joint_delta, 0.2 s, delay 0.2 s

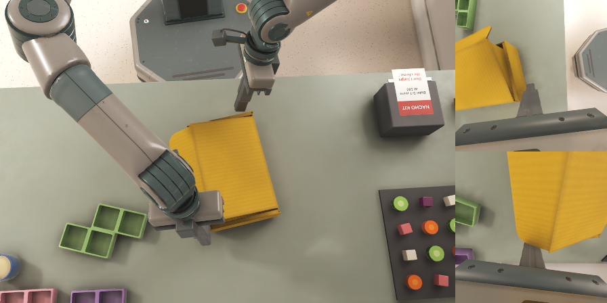R joints 100 9 -107 47 -77 66 43, 870 -63 52, 32 14 -94, 6 98 17, 0. L joints 122 27 -123 116 97 -49 -9, 584 62 49, 23 -22 -95, -97 1 -23, 0. Torso joints 528. Base. Camera 923 -28 899, -26 5 -96, 16 99 1

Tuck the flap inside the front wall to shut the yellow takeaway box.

R483443512388513519446500 L497497503489506498492500 B500500500
